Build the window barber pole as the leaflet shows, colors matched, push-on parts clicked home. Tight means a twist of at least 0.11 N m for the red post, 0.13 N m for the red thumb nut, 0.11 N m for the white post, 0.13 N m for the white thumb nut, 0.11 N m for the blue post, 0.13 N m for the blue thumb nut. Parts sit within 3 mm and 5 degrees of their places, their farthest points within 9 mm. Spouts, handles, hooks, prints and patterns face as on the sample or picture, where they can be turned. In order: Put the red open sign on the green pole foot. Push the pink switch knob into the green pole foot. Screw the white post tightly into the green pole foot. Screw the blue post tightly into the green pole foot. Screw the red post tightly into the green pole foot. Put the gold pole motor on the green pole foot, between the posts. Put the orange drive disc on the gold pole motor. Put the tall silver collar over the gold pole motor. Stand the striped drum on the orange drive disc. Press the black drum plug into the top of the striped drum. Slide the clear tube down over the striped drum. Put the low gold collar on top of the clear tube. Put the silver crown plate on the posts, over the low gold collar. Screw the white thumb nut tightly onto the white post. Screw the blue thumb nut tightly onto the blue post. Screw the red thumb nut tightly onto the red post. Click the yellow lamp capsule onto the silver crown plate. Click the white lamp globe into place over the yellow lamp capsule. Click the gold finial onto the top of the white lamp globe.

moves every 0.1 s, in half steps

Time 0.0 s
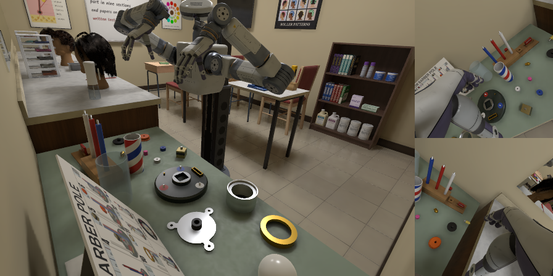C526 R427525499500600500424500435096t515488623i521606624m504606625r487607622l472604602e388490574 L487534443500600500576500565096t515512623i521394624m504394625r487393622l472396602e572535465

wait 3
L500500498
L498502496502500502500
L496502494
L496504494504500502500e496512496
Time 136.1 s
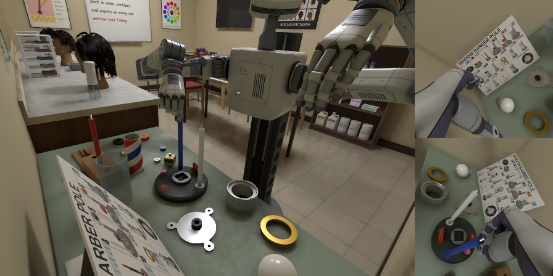C526 R480561412500600497517497401000t511537624i517557625m506545569r490542561l478541555e433539504 L553521341500600500579500561096t515512623i521394624m504394625r487393622l472396602e638519373

Rt509516493i503485494
Rt502494501i499504501
Rt502491501i499507501
hold
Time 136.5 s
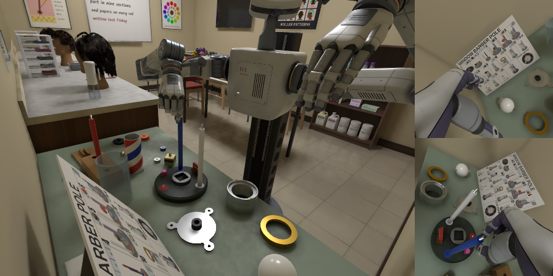C526 R480561412500600497516497401003t514534624i516559625m506545569r490542561l478541555e433539504 L553521341500600500579500561096t515512623i521394624m504394625r487393622l472396602e638519373

Rt497496500i503504500
Rt491500500i508500500
Rt488504500i511496500
Rt490506500i509494500
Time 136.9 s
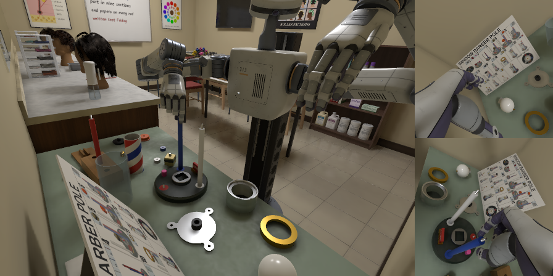C526 R480561412500600497517497401007t507531625i523561626m506545569r490542561l478541555e433539503 L553521341500600500579500561096t515512623i521394624m504394625r487393622l472396602e638519373

Rt498509500i503492499
Rt507513498i496487496
Rt514516497i493483494
Rt515509498i494486495
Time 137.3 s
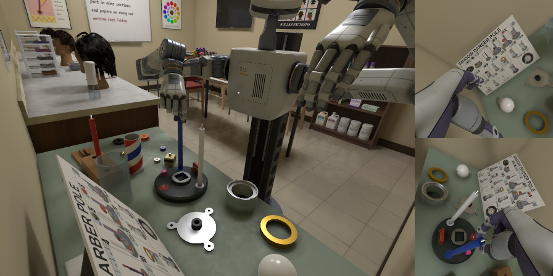C526 R480561412500600497517497401000t506540624i526555626m506545569r490542561l478541555e433539503 L553521341500600500579500561096t515512623i521394624m504394625r487393622l472396602e638519373

Ri494487495
Rt513509497i494486493
Rt513510496
Rt513512495
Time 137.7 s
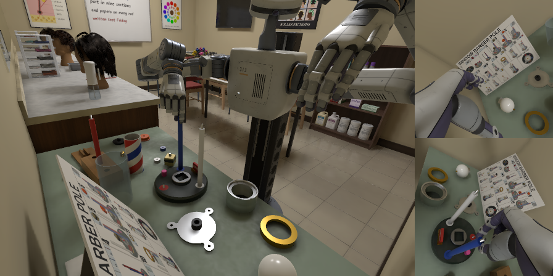C526 R480561412500600497517497401000t509539624i523556626m506545569r490542561l478541555e433539503 L553521341500600500579500561096t515512623i521394624m504394625r487393622l472396602e638519373

Rt512513495i496484493
Rt512514495
Rt512514495i498483493
Rt510514494
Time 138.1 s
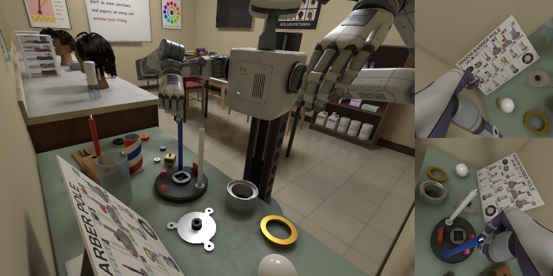C526 R479561412500600497516497401000t512540623i517555625m506545569r490542561l478541555e433539504 L553521341500600500579500561096t515512623i521394624m504394625r487393622l472396602e638519373

Rt504494501i498503500
Rt503490501i496506500
Rt504489501i497507500
Rt501494501i501505500
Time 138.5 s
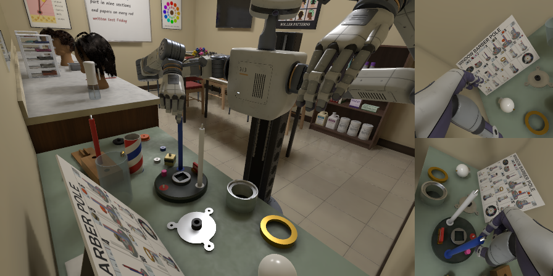C526 R480561412500600497517497401006t515531624i516560625m506545569r490542561l478541555e433539503 L553521341500600500579500561096t515512623i521394624m504394625r487393622l472396602e638519373

Rt494499500i506501500
Rt489503500i510497500
Rt488506500i510494500
R500500500t494507500i505493500
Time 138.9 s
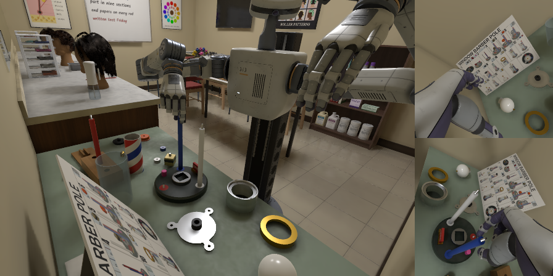C526 R480561412500600497517497401007t507531624i524560625m506545569r490542561l478541555e433539503 L553521341500600500579500561096t515512623i521394624m504394625r487393622l472396602e638519373

Rt504511499i499490498
Rt512515498i494484495
Rt514515496i493482493
Rt513508498i493486495
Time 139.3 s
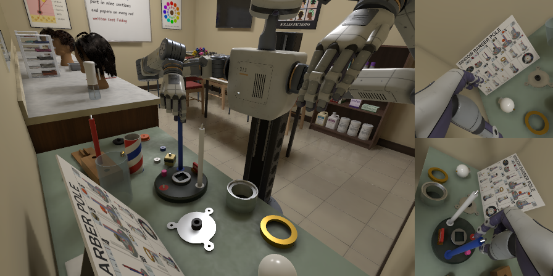C526 R480561412500600497517497401000t507540624i527554626m506545569r490542561l478541555e433539503 L553521341500600500579500561096t515512623i521394624m504394625r487393622l472396602e638519373

Rt513509498i493486494
Rt512510497i493485493
Rt512511496i496485493
Rt512513495
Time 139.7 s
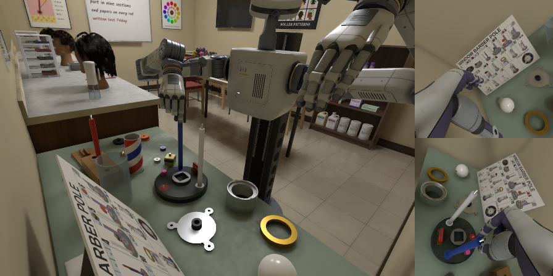C526 R480561411500600497516497401000t510539624i520556626m506545569r490542561l478541555e433539503 L553521341500600500579500561096t515512623i521394624m504394625r487393622l472396602e638519373

Rt511513494i499485493
Rt510513494i500485493
Rt509513494i501485493
hold
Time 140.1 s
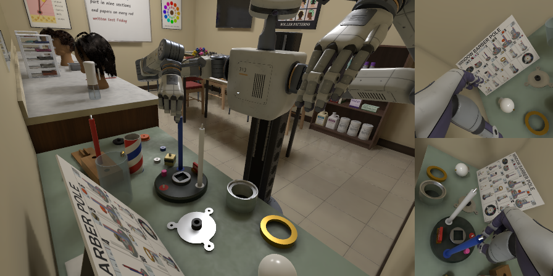C526 R479561412500600497516497401000t513541623i517553624m506545569r490542561l478541555e433539504 L552521341500600500579500561096t515512623i521394624m504394625r487393622l472396602e638519373

Rt503491502i499506501
Rt503488502i499509501
Rt502489502
Rt498495500i504504500
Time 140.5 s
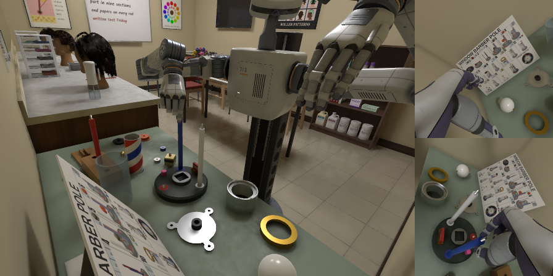C526 R480561412500600497517497401008t515530624i516561625m506545569r490542561l478541555e433539503 L553520341500600500579500561096t515512623i521394624m504394625r487393622l472396602e638519373

Rt491501500i509499500
Rt488505500i511496500
Rt492507500i508494500
Rt500509500i501491499
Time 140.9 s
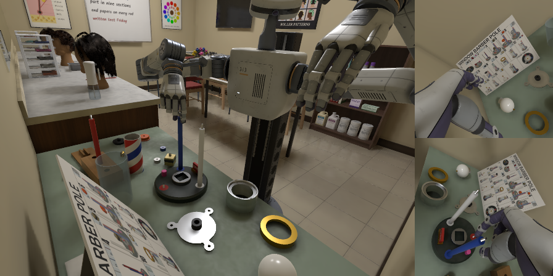C526 R480561412500600497517497401003t504534625i527558625m506545569r490542561l478541555e433539503 L553521341500600500579500561096t515512623i521394624m504394625r487393622l472396602e638519373

Rt509513498i495486496
Rt513516497i492482494
Rt514509498i494486495
Ri495487495
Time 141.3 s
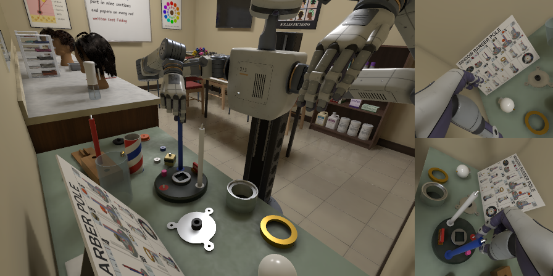C526 R480561412500600497517497401000t507539624i524555626m506545569r490542561l478541555e433539503 L553521341500600500579500561096t515512623i521394624m504394625r487393622l472396602e638519373

Rt513510497
Rt513511496i495485493
Rt512512495
Rt512513494i498484492
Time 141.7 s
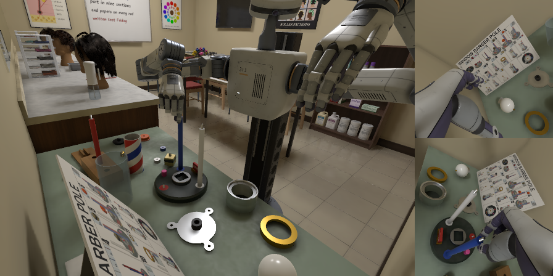C526 R479561411500600497516497401000t512539624i518555625m506545569r490542561l478541555e433539503 L553521341500600500579500561096t515512623i521394624m504394625r487393622l472396602e638519373

Rt510514494i501485493
hold
hold
Rt503493502i498504501
Rt503490502i498507501
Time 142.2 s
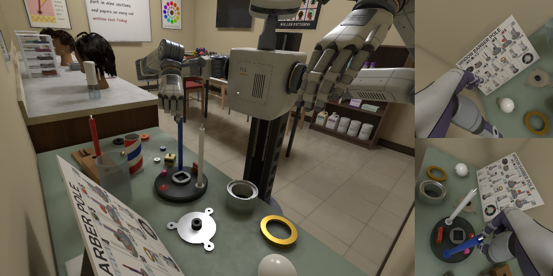C526 R479561412500600497516497401000t513540623i517555625m506545569r490542561l478541555e433539504 L552521341500600500579500561096t515512623i521394624m504394625r487393622l472396602e638519373

Rt503489501i498508500
Rt500494500i502505500
Rt493499500i507501500
Rt488504500i510496500
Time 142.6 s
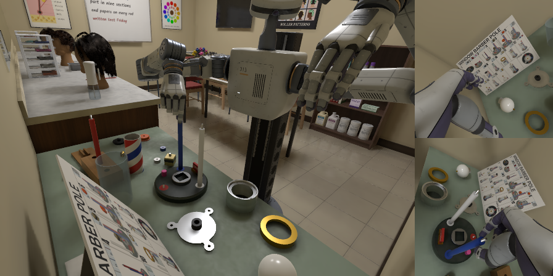C526 R480561412500600497517497401009t513529624i519562625m506545569r490542561l478541555e433539503 L553521341500600500579500561096t515512623i521394624m504394625r487393622l472396602e638519373

Rt489506500i510494500
Rt496508499i504493499
Rt506512499i497489497
Rt513515497i493483494
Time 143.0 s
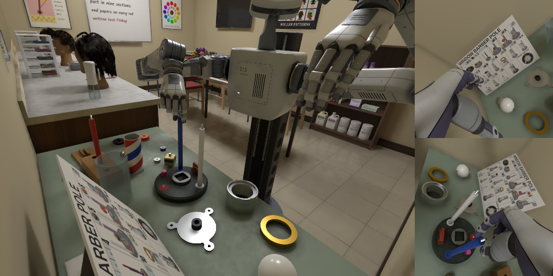C526 R480561412500600497517497401000t505538624i527556625m506545569r490542561l478541555e433539503 L553521341500600500579500561096t515512623i521394624m504394625r487393622l472396602e638519373

Rt515510498i493486495
hold
hold
Rt512510497
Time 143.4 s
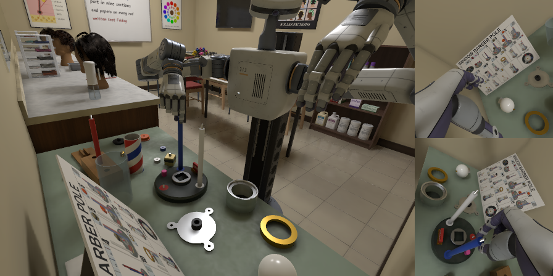C526 R480561412500600497517497401000t509539624i523556626m506545569r490542561l478541555e433539503 L553521341500600500579500561096t515512623i521394624m504394625r487393622l472396602e638519373

Rt512512496
Rt512513495i497484493
Rt512513494i497483492
Rt511514494
hold
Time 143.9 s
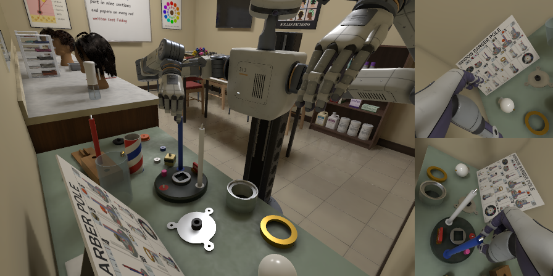C526 R479561412500600497516497401000t512540623i518555625m506545569r490542561l478541555e433539504 L553521341500600500579500561096t515512623i521394624m504394625r487393622l472396602e638519373

Rt504494501i498503500
Rt503491502i498506501
Rt503489502i498508501
Rt501493500i500505500
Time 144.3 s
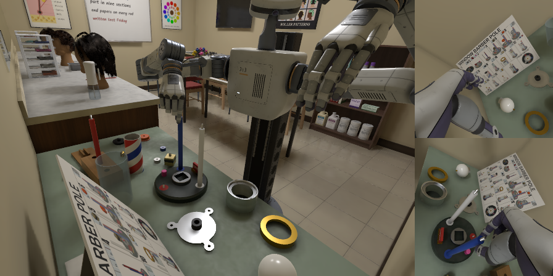C526 R480561412500600497517497401006t515532625i516560625m506545569r490542561l478541555e433539503 L553521341500600500579500561096t515512623i521394624m504394625r487393622l472396602e638519373

Rt495498500i505502500
Rt490502500i510498500
Rt489506500i511495500
Rt493507500i506493500
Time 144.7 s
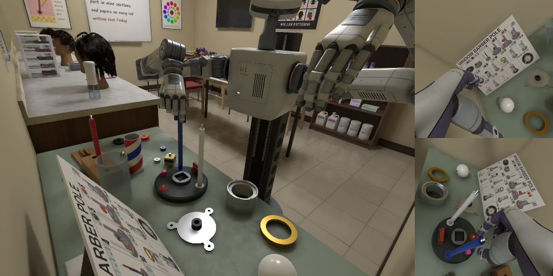C526 R480561412500600497517497401006t506531625i525560626m506545569r490542561l478541555e433539503 L553521341500600500579500561096t515512623i521394624m504394625r487393622l472396602e638519373

Rt502510499i500490498
Rt510514498i494485496
Rt513516496i492482493
Rt514509498i494486495
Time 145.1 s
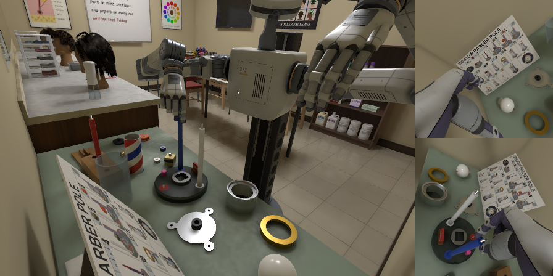C526 R480561412500600497517497401000t506539624i525555626m506545569r490542561l478541555e433539503 L553521341500600500579500561096t515512623i521394624m504394625r487393622l472396602e638519373

Ri496487495
Rt513510497i498487494
Rt512511496i496485493
Rt511512495i496484492
